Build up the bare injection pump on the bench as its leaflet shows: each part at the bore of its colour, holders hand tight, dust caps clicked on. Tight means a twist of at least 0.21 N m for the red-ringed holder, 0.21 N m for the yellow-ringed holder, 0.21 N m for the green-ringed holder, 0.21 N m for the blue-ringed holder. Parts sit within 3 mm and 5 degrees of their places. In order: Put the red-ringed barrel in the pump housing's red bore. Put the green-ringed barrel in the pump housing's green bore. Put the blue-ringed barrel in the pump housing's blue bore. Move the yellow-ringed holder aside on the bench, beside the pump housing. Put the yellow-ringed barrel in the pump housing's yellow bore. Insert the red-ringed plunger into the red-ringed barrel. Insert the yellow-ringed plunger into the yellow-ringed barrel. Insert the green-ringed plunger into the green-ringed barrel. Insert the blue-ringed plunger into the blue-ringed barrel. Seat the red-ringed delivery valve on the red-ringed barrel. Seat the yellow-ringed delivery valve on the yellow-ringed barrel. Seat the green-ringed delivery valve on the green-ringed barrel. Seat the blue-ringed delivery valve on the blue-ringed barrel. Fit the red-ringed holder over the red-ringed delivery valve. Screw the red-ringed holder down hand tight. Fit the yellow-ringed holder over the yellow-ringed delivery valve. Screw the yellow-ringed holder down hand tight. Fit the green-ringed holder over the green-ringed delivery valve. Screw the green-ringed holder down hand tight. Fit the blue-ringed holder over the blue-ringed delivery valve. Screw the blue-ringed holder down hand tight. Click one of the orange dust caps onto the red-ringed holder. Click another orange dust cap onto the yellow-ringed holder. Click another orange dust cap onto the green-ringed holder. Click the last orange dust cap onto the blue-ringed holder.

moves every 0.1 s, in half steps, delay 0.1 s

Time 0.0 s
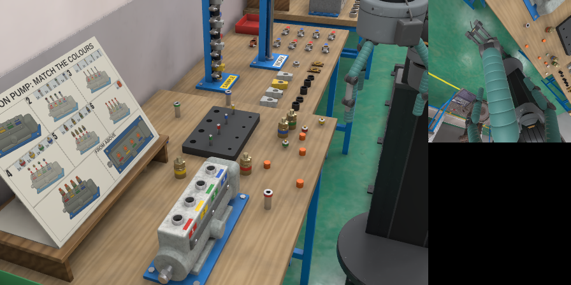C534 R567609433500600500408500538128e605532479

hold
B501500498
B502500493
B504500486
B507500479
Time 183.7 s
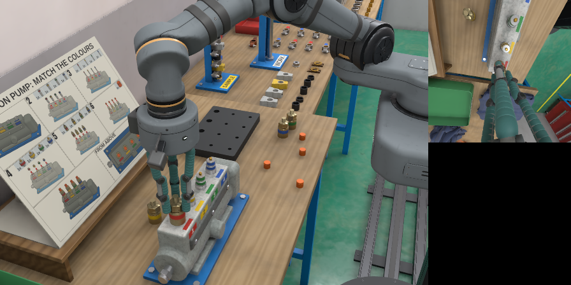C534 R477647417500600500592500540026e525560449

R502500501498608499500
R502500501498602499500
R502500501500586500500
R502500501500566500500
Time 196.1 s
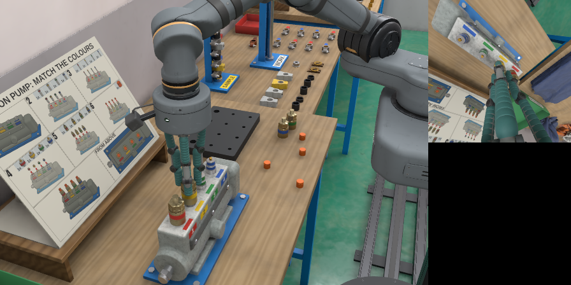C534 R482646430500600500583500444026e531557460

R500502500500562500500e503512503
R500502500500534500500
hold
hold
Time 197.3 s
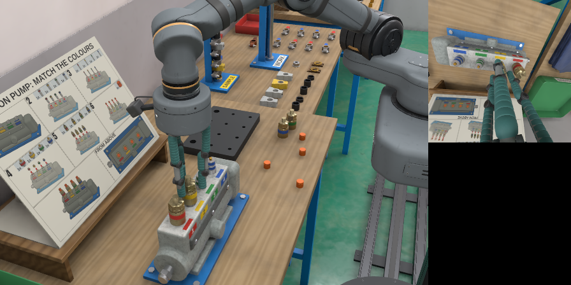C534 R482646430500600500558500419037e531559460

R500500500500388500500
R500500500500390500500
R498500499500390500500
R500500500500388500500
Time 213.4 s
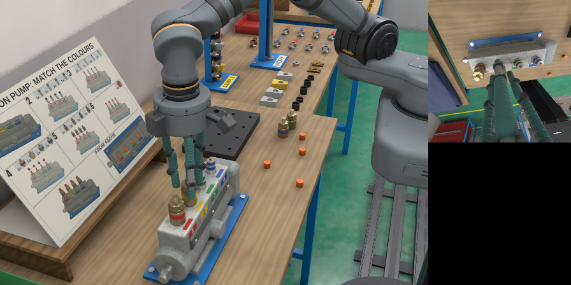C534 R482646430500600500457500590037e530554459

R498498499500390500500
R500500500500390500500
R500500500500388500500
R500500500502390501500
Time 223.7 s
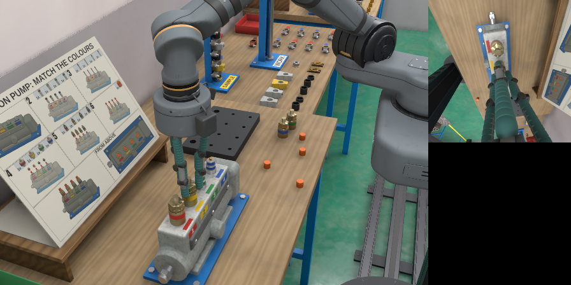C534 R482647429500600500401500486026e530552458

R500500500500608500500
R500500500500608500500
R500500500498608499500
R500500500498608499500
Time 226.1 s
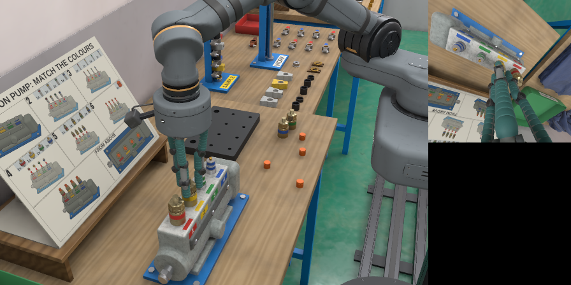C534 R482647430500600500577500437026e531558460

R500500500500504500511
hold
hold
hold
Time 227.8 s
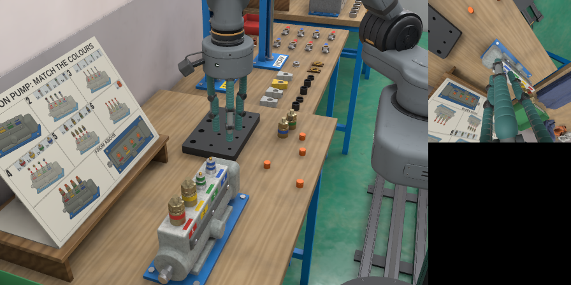C534 R504638467499600500591501459041e556541486

R554528593501482498500
R552528593501482498500e542498543
R552530593500480500500
R551532595500480500500
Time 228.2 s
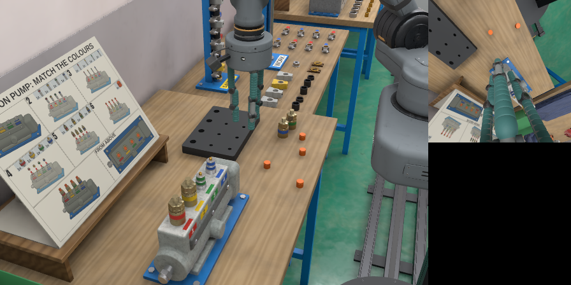C534 R517645490500600500597500475041e568539498

R551532595501480498500
R550534592503480499500
R550536592502480501500
R552536593500480500500
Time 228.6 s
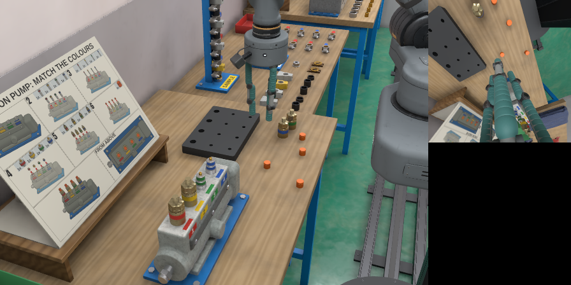C534 R527651508500600500599500488041e573539505

R552536593500480500500
R551538590503480499500
R549538589503480499500e522522546
R548536587500482500500e518522551
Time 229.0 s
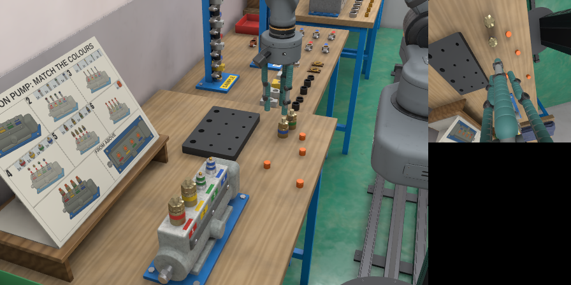C534 R541660530500600500600500506041e578543518

R544532579500484500500e517522548
R535530568502486501500e513522541
R529524551
R521518535
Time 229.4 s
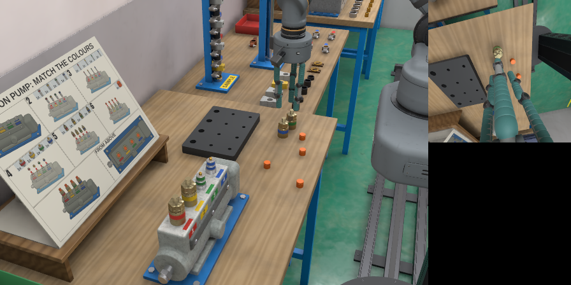C534 R550667546500600499599500517041e581547527

R510508520
hold
hold
hold
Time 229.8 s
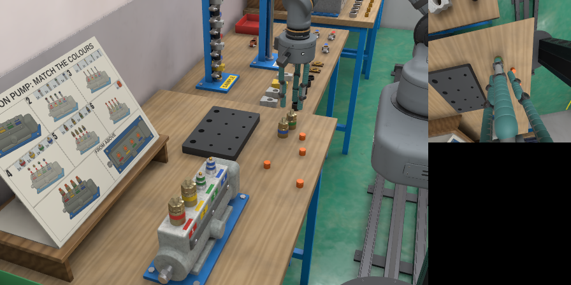C534 R552669549500600499599501516041e582548529

hold
R500524500
R500544500500498500500
R500546500
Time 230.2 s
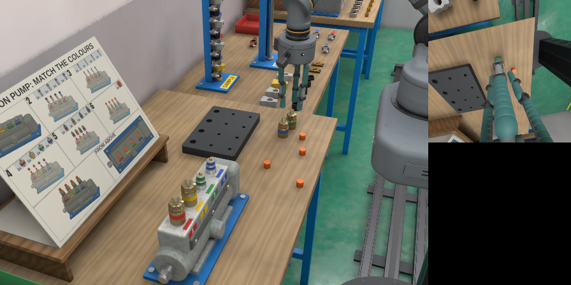C534 R552673549500600500599500517041e579551530

R500536500
R501522498
R500510500
hold
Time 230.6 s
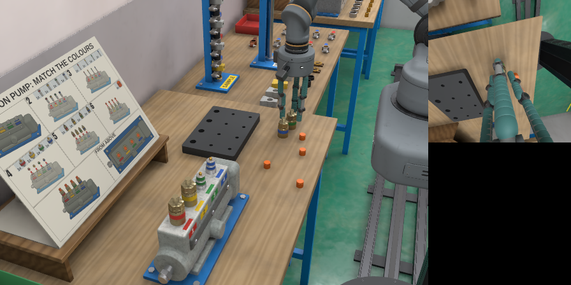C534 R552679549500600499598500517041e577554532

hold
R500500500500500500477
hold
hold
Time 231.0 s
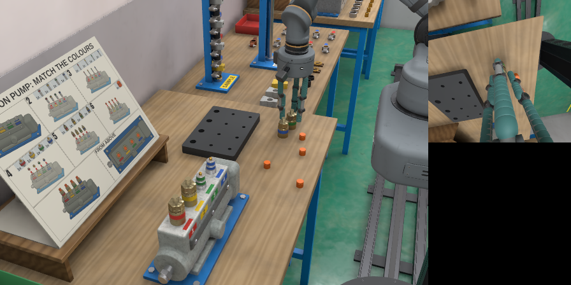C534 R552679549500600500598500517040e577554532

hold
hold
hold
hold
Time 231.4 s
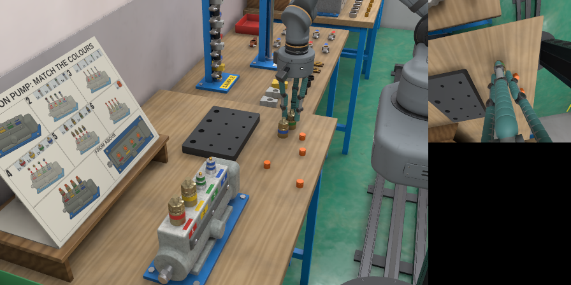C534 R552679549500600500598500517026e577554532

hold
hold
hold
R499470497500494500500
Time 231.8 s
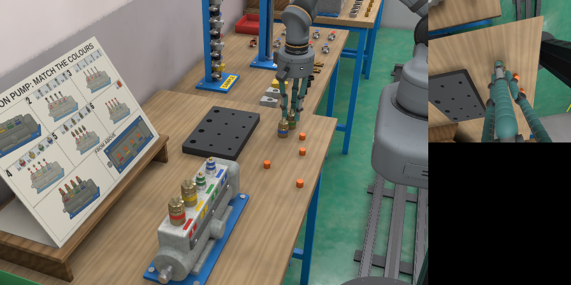C534 R552679549500600500598500517026e577554532

R496440494500482500500
R491420482500456500500
R487414470501432498500
R479418458501422498500
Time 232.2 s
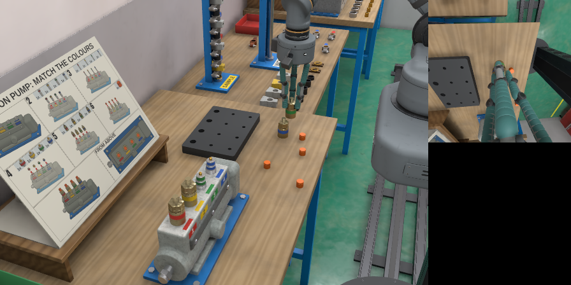C534 R551666547499600500592501540026e581547528

R471426449499420497500
R464434439499418497500
R462440434498418499500
R460448428498418499500
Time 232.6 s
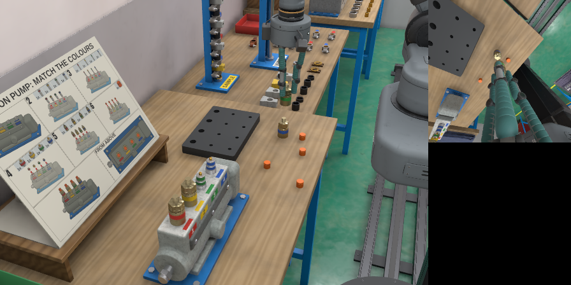C534 R543649534500600500546500589026e584536516

R458454426500418500500
R455462423500418500500
R453466422498420499500
R452470419498420499500e478502471
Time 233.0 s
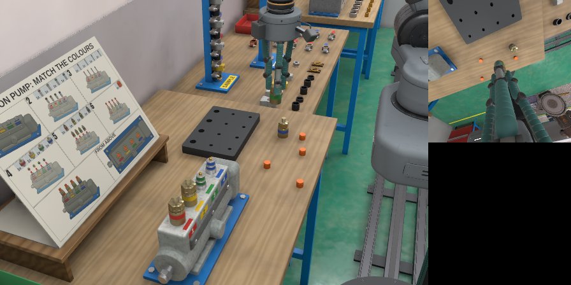C534 R533640517500600500487500599026e581533508

R454472420500420500500
R455476418500418500500
R451480417500420500500
R450484419500420500500
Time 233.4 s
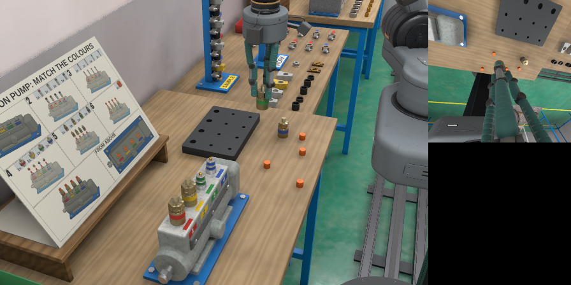C534 R524635502500600500438500579026e577533503

R453486418498418499500
R453488418498420499500
R451492417499420502500
R451494417499420502500
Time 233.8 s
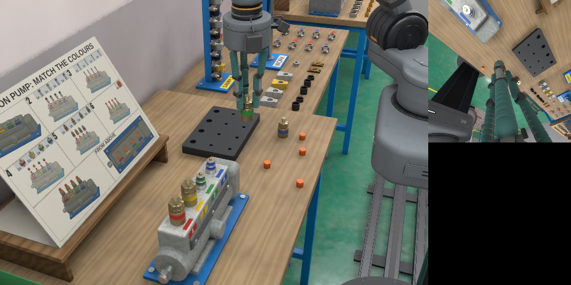C534 R511632482501600500402501522026e564535494

R451496417499420502500
R451498417500420500500
R451502417500418500500
R451504417499418502500
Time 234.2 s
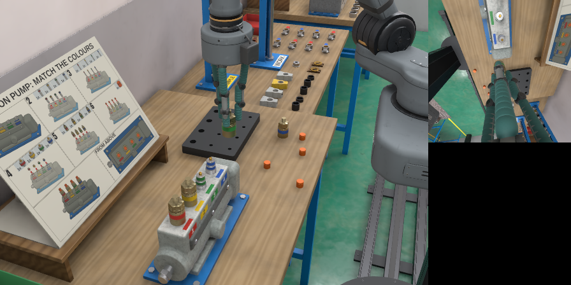C534 R500632464501600501408501462026e552538483

R453506418499422502500
R457508423499432502500e454528450
R460512433499444502500e462528457
R469512449499468502500
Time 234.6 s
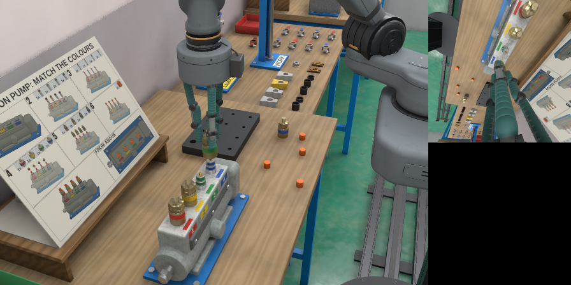C534 R491634449501600501435501424026e543542475

R479508463
R490504481
R498500495497500501500
hold
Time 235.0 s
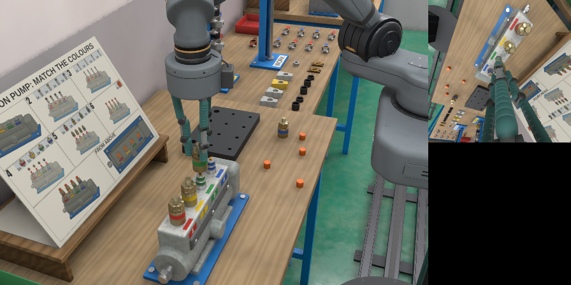C534 R487635442500600500442500418026e538546469

hold
R500506500
R500514500
R500518500
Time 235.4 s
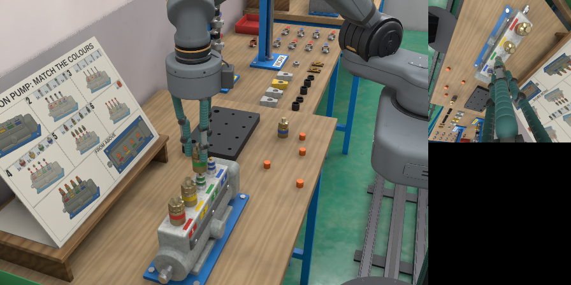C534 R487637443500600500442500418026e538546469

R500520500
R500522500
R500524500
R500522500
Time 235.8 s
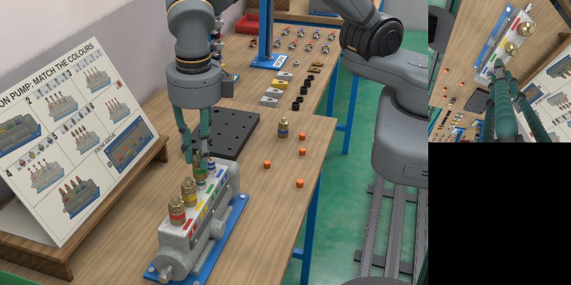C534 R487642443500600500442500418026e537548468

R500520500
R500514500
R500510500
hold
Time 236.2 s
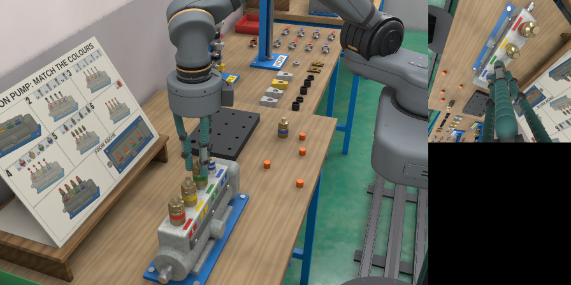C534 R487645442500600500442500418026e536549468

hold
R502502501500546500500
R502502501500592500500
R502502501500608500500
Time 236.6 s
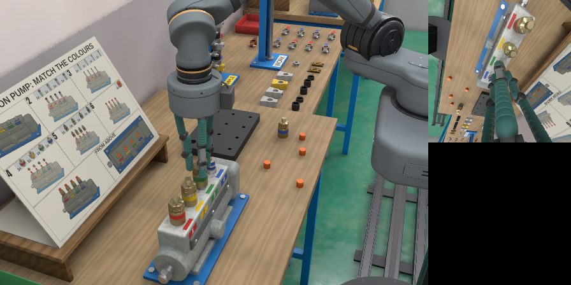C534 R487645442500600500425500434026e536549468

R502502501500612500500e503514503
R502502501501612498500
R502502501500612500500
R502502501500610500500
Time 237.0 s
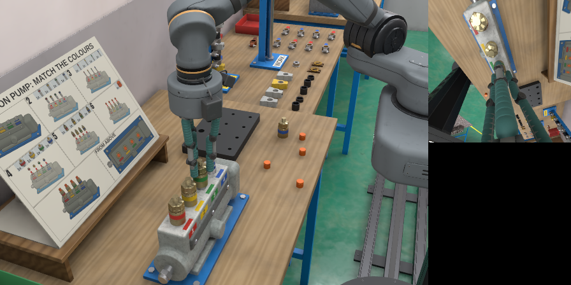C534 R487645442500600500401500511026e537551469

R502502501498610499500
R502502501498610499500
R502502501498612499500
R502502501498612499500
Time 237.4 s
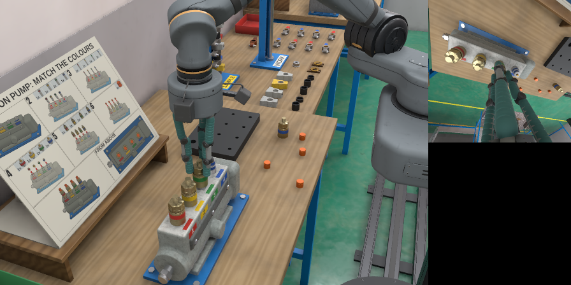C534 R487645443500600500440500580026e537552469

R502502501498610499500
R502502501498610499500e499512502
R502502501498612499500
R502502501498612499500
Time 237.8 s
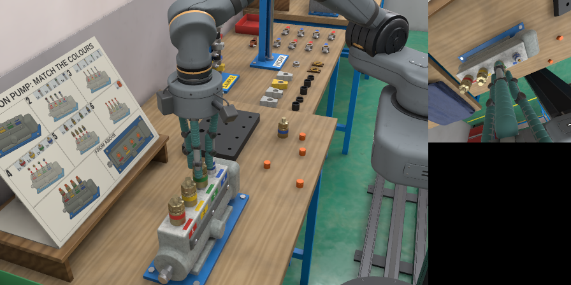C534 R487645443499600500519500598026e537553469

R500502500498610499500
R500502500498610499500
R500502500498612499500
R500502500500612500500e503514503
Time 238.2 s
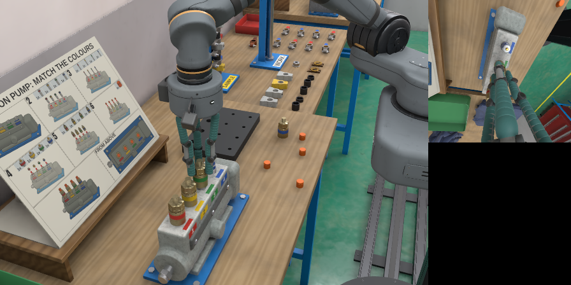C534 R487645443500600500585500552026e538554469

R500502500500610500500
R500502500498610499500
R500502500500612500500
R500502500500612500500
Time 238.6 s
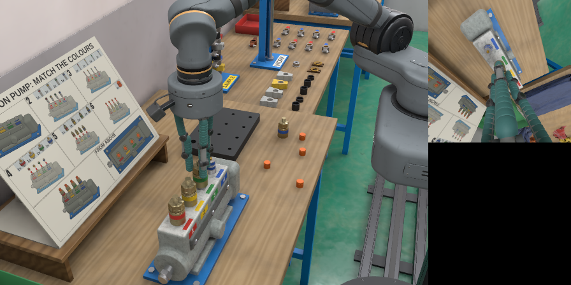C534 R487646443499600500593501462026e538557470

R500502500498608499500e504516501
R500502500500592500500
R500502500500572500500
R500502500498540499500
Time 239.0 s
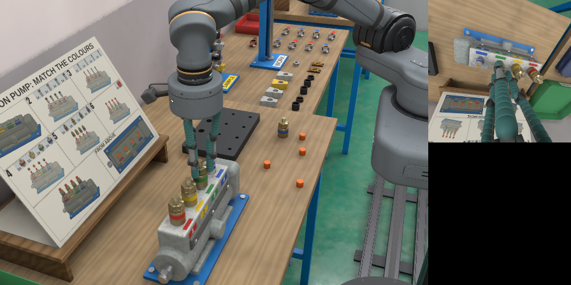C534 R487646443500600500548501412026e539559470

R500502500500514500500
hold
hold
R500502500500498500514
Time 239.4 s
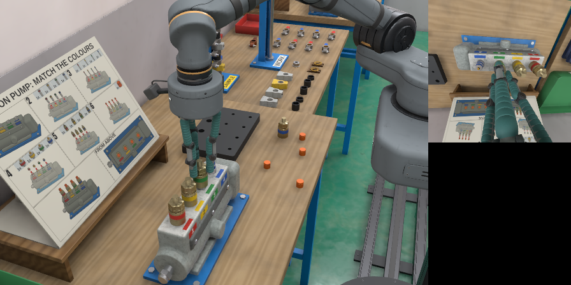C534 R487646443500600500542501409026e539559470

R500502500500498500511
R500502500500500500500
hold
R500500500500492500500
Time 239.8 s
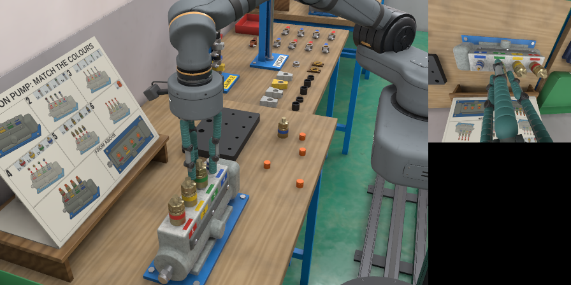C534 R487646443500600500542500409037e539559470

R500498500500454500500
R500498500500412500500
R500500500500392500500
R500500500500390500500
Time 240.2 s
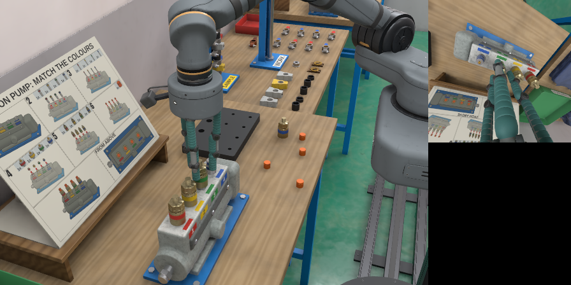C534 R487646443500600500577500436037e538558470

R500500500500390500500
R500500500500388500500e499496502
R500500500500388500500
R500500500500390500500
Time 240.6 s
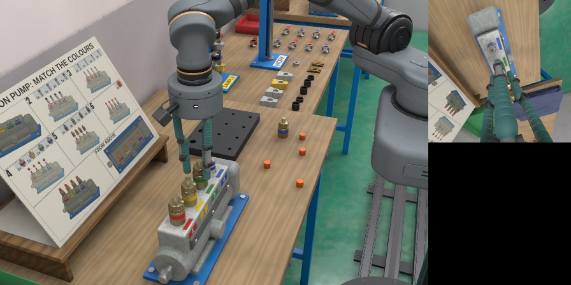C534 R488646443500600500597500524037e538556469

R500500500500390500500
R500500500500390500500
R500500500500390500500
R500498500500390500500
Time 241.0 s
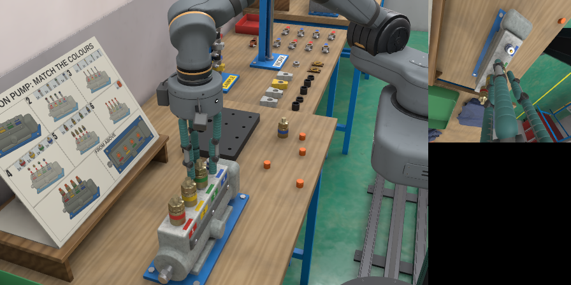C534 R488646443500600500557500582037e538554469

R499498502500390500500e501500503
R500500500500390500500
R500500500500390500500
R500500500500390500500
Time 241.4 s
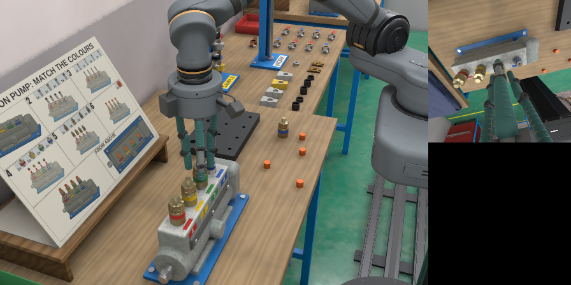C534 R488646443500600500478500598037e537553469

R498500499500390500500
R500500500500388500500
R500500500502390501500
R500500500502390501500
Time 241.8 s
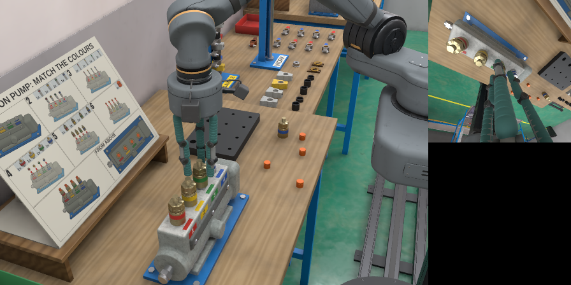C534 R487646443500600500408500540037e537551469

R500500500500390500500e498500499
R500500500500388500500
R502500501500388500500
R500500500502394501500
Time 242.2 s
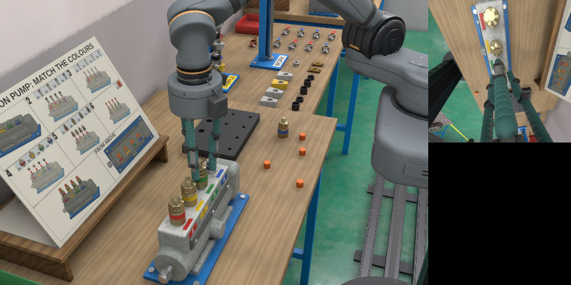C534 R488646443500600500409500459037e536550468

R498500499502408501500
R499500502500428500500
R500500500500460500500
hold
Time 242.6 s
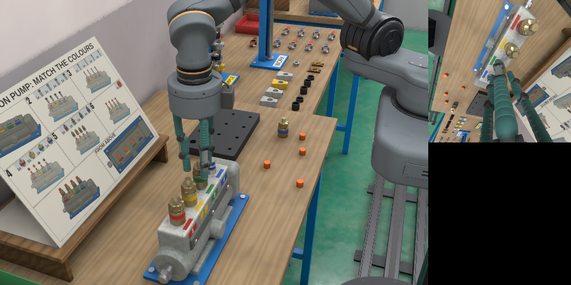C534 R487646443500600500441500419037e536549468

hold
R500500500500500500481
hold
hold
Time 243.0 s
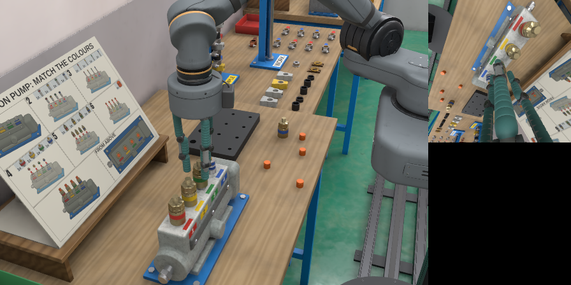C534 R487646443500600500443500418035e536549468

hold
hold
hold
hold
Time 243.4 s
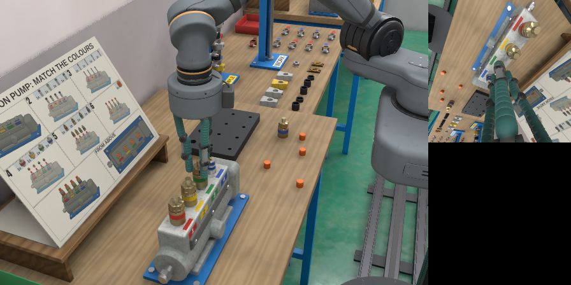C534 R487646442500600500443500418026e536549468

hold
R502500501500508500500
R502500501500546500500
R502500501500588500500e503512503
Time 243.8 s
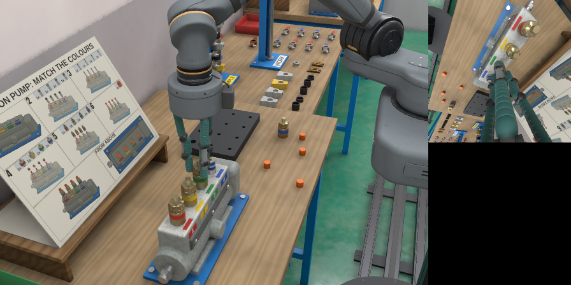C534 R487646442500600500432500427026e536549468

R502500501500608500500
R502500501498610499500
R500500500498612499500
R502500501501610498500
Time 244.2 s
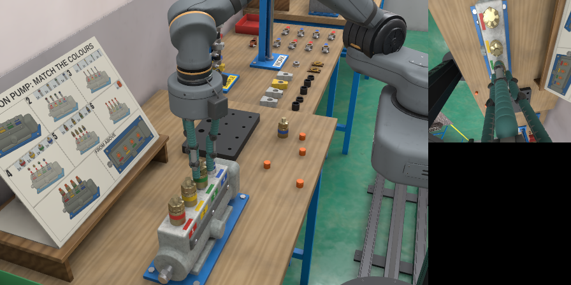C534 R487646442500600500401500489026e537551468

R502500501498610499500
R502500501498612499500
R502500501500612500500
R502500501501610498500
